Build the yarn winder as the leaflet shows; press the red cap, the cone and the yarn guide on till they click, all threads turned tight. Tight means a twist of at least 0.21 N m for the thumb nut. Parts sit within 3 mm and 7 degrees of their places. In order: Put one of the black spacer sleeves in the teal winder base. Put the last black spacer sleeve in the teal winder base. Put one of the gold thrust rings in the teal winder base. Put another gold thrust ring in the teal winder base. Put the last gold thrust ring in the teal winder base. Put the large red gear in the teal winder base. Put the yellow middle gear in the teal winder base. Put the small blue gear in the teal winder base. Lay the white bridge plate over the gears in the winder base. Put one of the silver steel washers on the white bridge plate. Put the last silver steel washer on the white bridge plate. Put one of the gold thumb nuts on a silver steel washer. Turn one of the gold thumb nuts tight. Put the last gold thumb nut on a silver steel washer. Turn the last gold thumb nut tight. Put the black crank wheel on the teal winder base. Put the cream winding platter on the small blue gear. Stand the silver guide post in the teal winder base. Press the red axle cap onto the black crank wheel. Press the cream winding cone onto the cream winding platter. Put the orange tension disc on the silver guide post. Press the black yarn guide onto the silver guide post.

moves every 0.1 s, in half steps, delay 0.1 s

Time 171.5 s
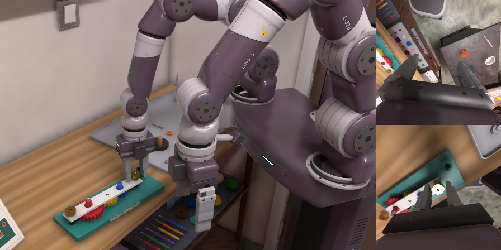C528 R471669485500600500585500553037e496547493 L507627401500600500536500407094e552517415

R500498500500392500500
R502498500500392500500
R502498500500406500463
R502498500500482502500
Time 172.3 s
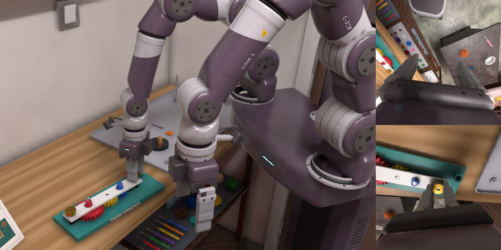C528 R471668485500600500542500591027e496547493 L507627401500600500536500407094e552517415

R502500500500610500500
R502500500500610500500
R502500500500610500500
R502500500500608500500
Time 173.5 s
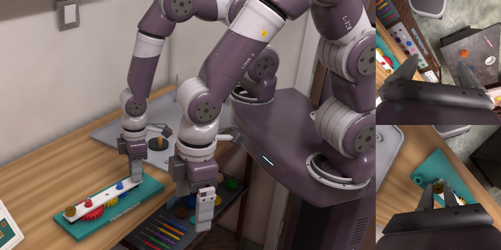C528 R471669485500600500521500402027e496547494 L507627401500600500536500407094e552517415

R502500500500608500500
R502500500500610500500
R502500500500610500500
R502500500502608500500
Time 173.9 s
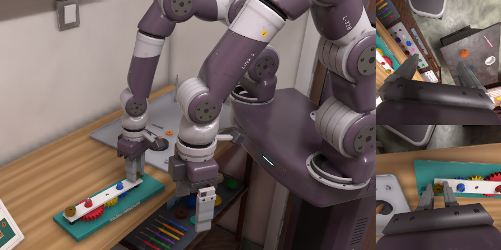C528 R471669485500600500442500418027e496547494 L507627401500600500536500407094e552517415

R502500500500608500500
R502500500500610500500
R502500500500610500500
R502500500500610500500
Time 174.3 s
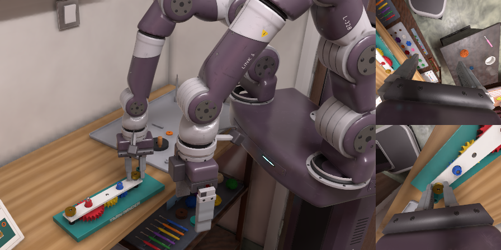C528 R471669485500600500401500487027e496547493 L507627401500600500536500407094e552517415

R502500500500610500500
R502500500500608500500
R502500500500600500500
R502500500500564500500
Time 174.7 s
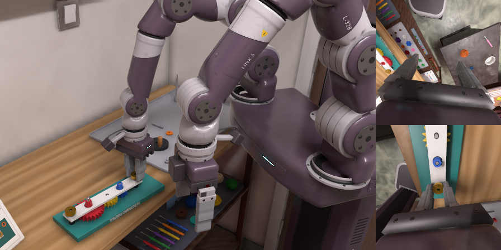C528 R471669485500600500417500556027e496547493 L507627401500600500536500407094e552517415

hold
R502500500500504500500
hold
hold
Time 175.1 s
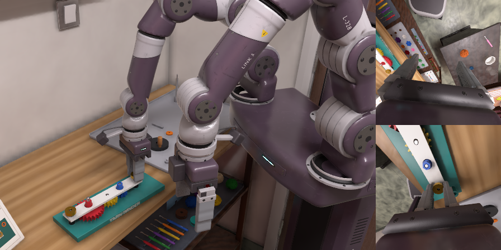C528 R471669485500600500444500583027e496547493 L507627401500600500536500407094e552517415

R502500500500452500510
R502500500500406500500
R500498500500392500500
R500498500500392500500
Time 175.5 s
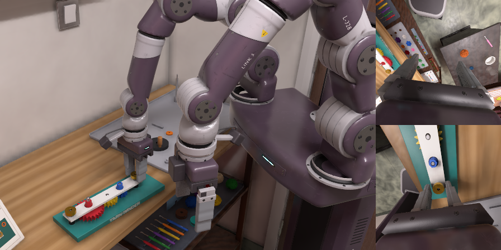C528 R471669485500600500420500560037e496547493 L507627401500600500536500407094e552517415

R502498500500390500500
R502498500500390500500
R502498500500390500500
R502498500500390500500
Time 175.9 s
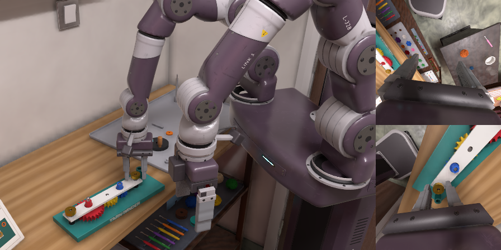C528 R471669485500600500402500482037e496547493 L507627401500600500536500407094e552517415

R502498500500392500500
R502498500500392500500
R502498500500392500500
R502500500500392498500
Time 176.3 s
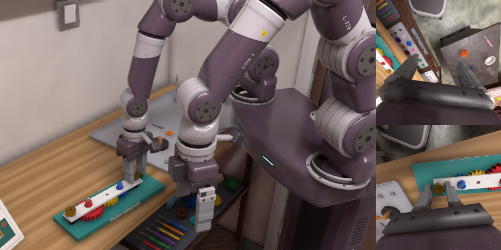C528 R471669485499600500439500421037e496547493 L507627401500600500536500407094e552517415

R502500500500390498500
R502498500500390500500
R502498502500392500500e507502503 Le498500498
R502498500500392500500
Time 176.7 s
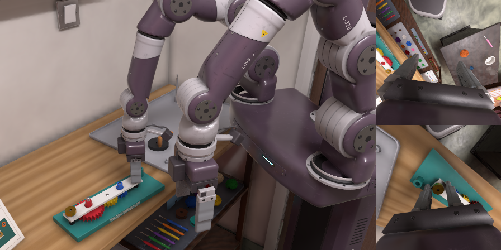C528 R471669485500600500517500401037e495547493 L507627401500600500536500407094e552517415

R500498500500390500500
R500498500500390500500
R502498500500392500500
R502498500500392500500
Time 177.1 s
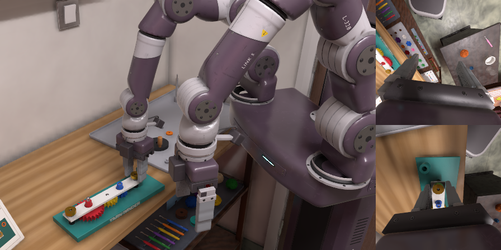C528 R471669485500600500589500455037e496547493 L507627401500600500536500407094e552517415

R502498500500390500500
R502498500500390500500
R502498500500392500500
R502498502500392500500
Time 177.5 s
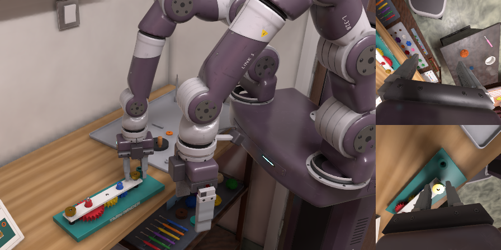C528 R471669485500600500594500535037e496547493 L507627401500600500536500407094e552517415

R502500502500392500500
R502500500500392500500
R502498500500390500500
R502498500500406500463
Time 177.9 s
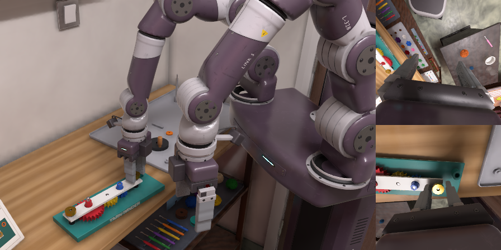C528 R471669485500600500548500588037e496547493 L507627401500600500536500407094e552517415

R502498500500482502500
R502498500500564502500
R502498500498604500500
R502498500498610500500
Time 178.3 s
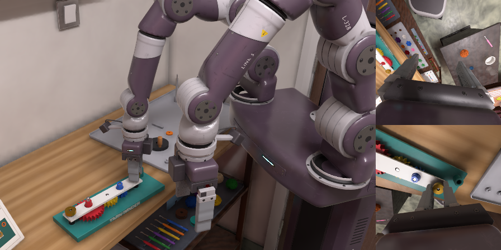C528 R471669485499600501523500597027e496547493 L507627401500600500536500407094e552517415

R502498500500610500500
R502498500500610500500
R502498500500608500500
R502498500500608500500
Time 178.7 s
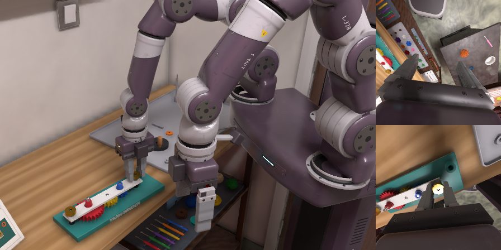C528 R471669485500600500582500557027e496547494 L507627401500600500536500407094e552517415

R502498500500610500500
R502498500500610500500
R502498500500608500500
R502498500500608500500
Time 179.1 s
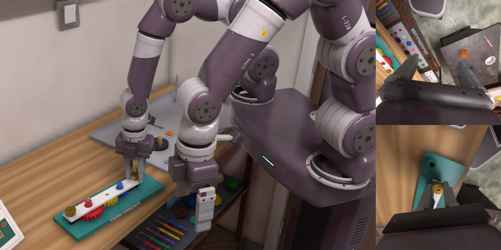C528 R471669485500600500598500478027e496547493 L507627401500600500536500407094e552517415

R502498500500610500500
R502498500500610500500
R502498500500608500500
R502498500500608500500
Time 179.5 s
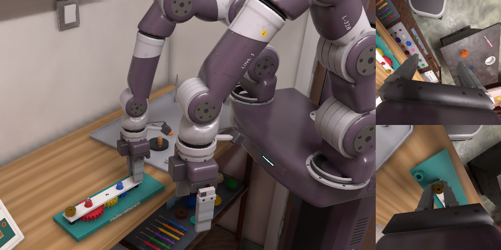C528 R471669485500600500541500409027e496547493 L507627401500600500536500407094e552517415

R502498500500610500500
R502498500500610500500
R502498500500610500500
R502498500500610500500
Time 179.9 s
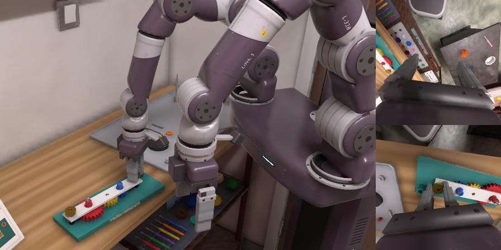C528 R471669485500600500461500408027e496547494 L507627401500600500536500407094e552517415

R502498500500608500500
R502498500500608500500
R502498500500610500500
R502498500500610500500
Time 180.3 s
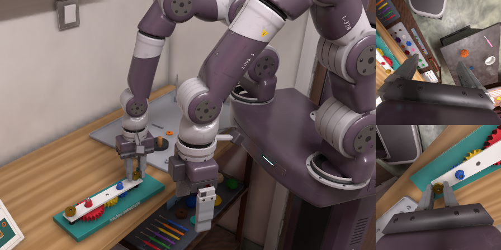C528 R471669485500600500406500467027e496547493 L507627401500600500536500407094e552517415

R502498500500608500500
R502498500500608500500
R502498500500610500500
R502498500500602500500
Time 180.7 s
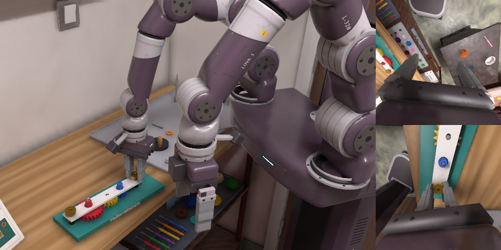C528 R471669485500600500412500547027e496547493 L507627401500600500536500407094e552517415

R502498500500564500500
hold
hold
hold
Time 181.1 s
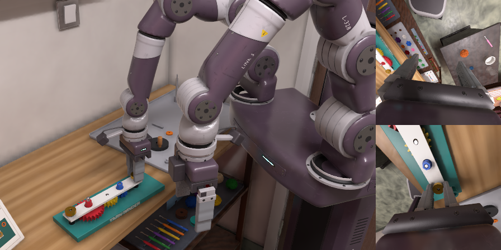C528 R471669485500600500444500583027e496547493 L507627401500600500536500407094e552517415

R502498500500454500510
R502498500500408500500
R502498500500392500500
R502498500500390500500
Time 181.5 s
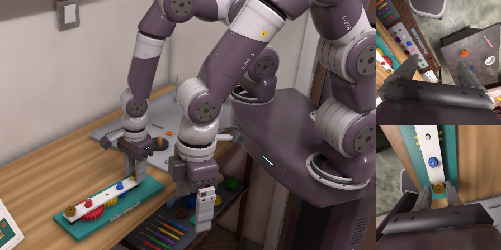C528 R471669485500600500420500560037e496547493 L507627401500600500536500407094e552517415

R502498500500390500500
R500500500500392500500
R500500500500392500500
R502498500500390500500
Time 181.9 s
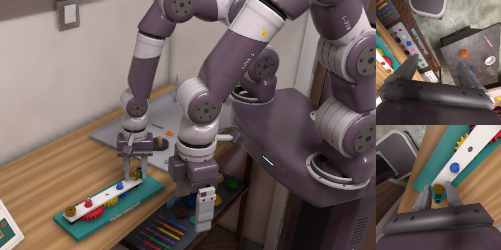C528 R471669485500600500402500482037e496547493 L507627401500600500536500407094e552517415

R502498500500390500500
R502498500500392500500
R502498500500392500500
R502498500500390500500
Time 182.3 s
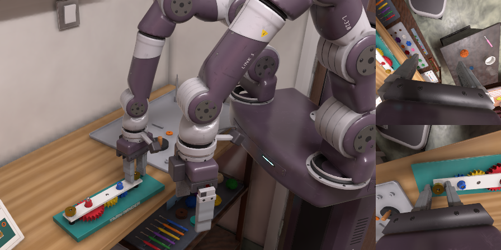C528 R471669485499600500447500415037e496547493 L507627401500600500536500407094e552517415

R502498500500390500500
R502498500500392500500
R502498502502392500500
R502498502502392500500
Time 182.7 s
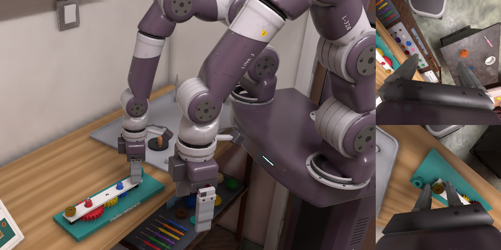C528 R471669485500600500527500404037e496547493 L507627401500600500536500407094e552517415

R502500500500392500500
R502500500500390500500
R502498500500390500500
R502498500500390500500
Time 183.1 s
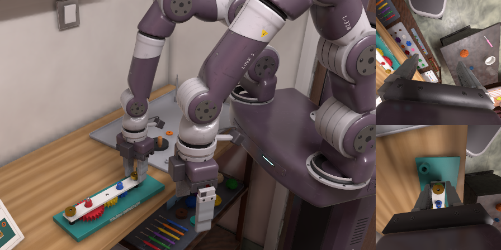C528 R471669485500600500589500454037e496547493 L507627401500600500536500407094e552517415

R502498500500392500500
R502498500502392500500
R500498500502390500500
R500498500500390500500
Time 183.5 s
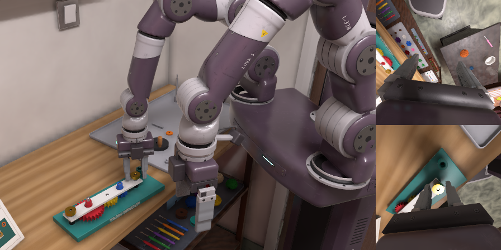C528 R471669485500600500594500535037e496547493 L507627401500600500536500407094e552517415

R502498500500392500500
R502498500500392500500
R502498500500392500500
R502500500498406500463
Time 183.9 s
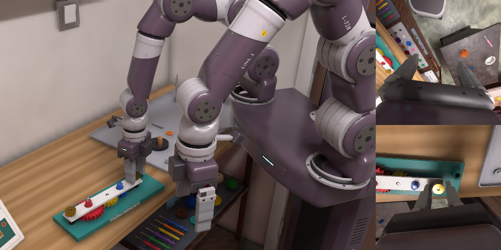C528 R471669485500600501538500592037e495547493 L507627401500600500536500407094e552517415

R502498500498482500500
R500498500500564502500
R500498500500604502500
R500498500500610500500
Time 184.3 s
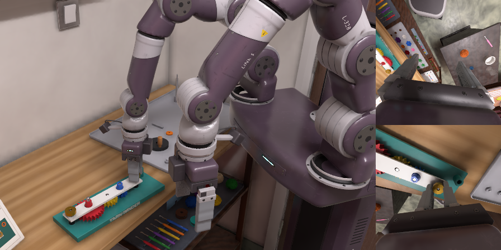C528 R471669485500600500523500597027e495547493 L507627401500600500536500407094e552517415

R502498500500610500500
R502498500500610500500
R502498500500608500500
R502498500500608500500
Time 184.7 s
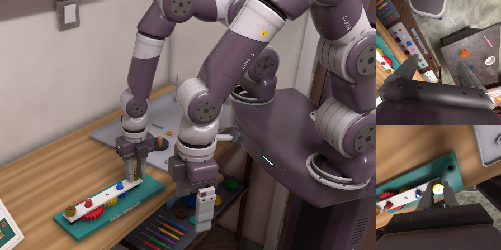C528 R471669485500600500588500548027e495547493 L507627401500600500536500407094e552517415

R502498500500610500500
R502498500500610500500
R502498500500608500500
R502498500500608500500
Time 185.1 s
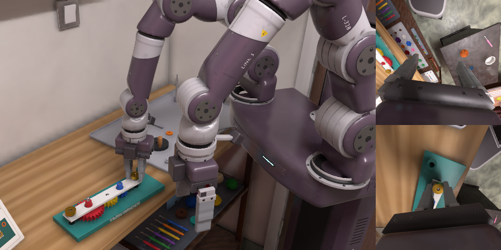C528 R471669485500600500595500468027e495547493 L507627401500600500536500407094e552517415

R502498500500610500500
R502498500500610500500
R502498500500608500500
R502498500500608500500
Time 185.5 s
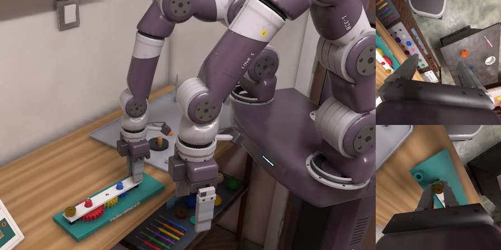C528 R471669485500600500541500409027e495547493 L507627401500600500536500407094e552517415

R502498500500610500500
R502498500500610500500
R502498500500608500500
R502498500500604500500
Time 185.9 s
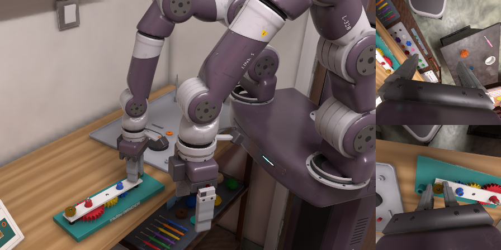C528 R471669485500600500470500405027e495547493 L507627401500600500536500407094e552517415

R502498500500582500500
R502498500500558500500
R502498500500546500500e506504501 Le498500500
R502498500500542500500
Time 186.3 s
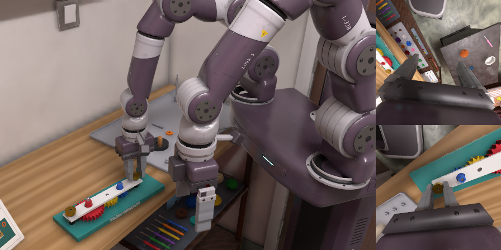C528 R471669485500600500414500449027e495547493 L507627401500600500536500407094e552517415

R502498500500542500500
R502498498500544500500
R502498498500544500500
R502498498500544500500
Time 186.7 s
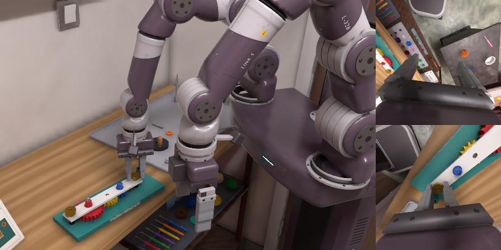C528 R471669485500600500402500479027e496547494 L507627401500600500536500407094e552517415

R502498500500542500500
R502498500500542500500
R502498500500544500500
R502498500500544500500
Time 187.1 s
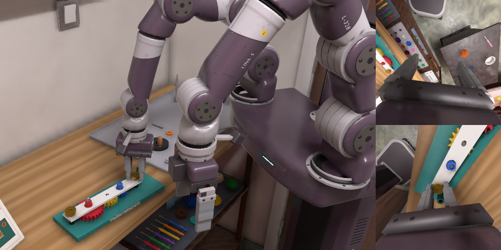C528 R471669485500600500401500512027e496547494 L507627401500600500536500407094e552517415

R502498498500544500500
R502498498500542500500
R502498500500532500500
R502498500500520500500
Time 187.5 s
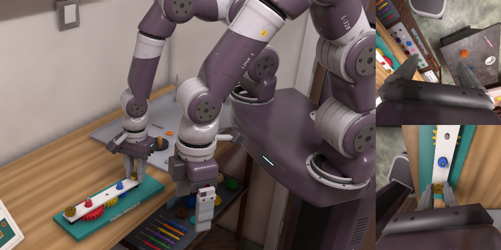C528 R471669485500600500410500543027e496547493 L507627401500600500536500407094e552517415

R502498500500516500500
R502498500500496500500
hold
hold
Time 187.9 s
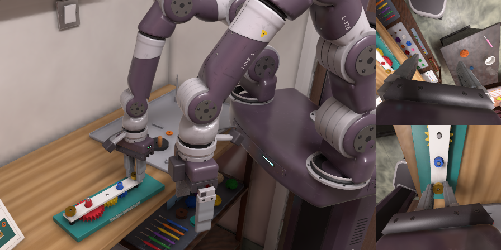C528 R471669485500600500414500550027e496547493 L507627401500600500536500407094e552517415

hold
hold
R502498500500510500500
R502498500500522500500
R502498500500530500500
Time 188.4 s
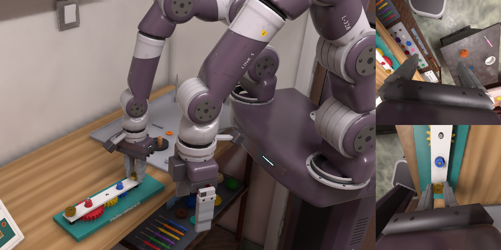C528 R471669485500600500413500549027e496547493 L507627401500600500536500407094e552517415

R502498500500530500500
R502498500500530500500
R502498500500530500500
R502498500500530500500
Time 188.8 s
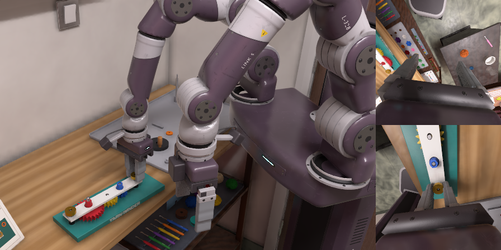C528 R471669485500600500426500568027e496547493 L507627401500600500536500407094e552517415

R502498500500528500500
R502498500500518500500
hold
hold
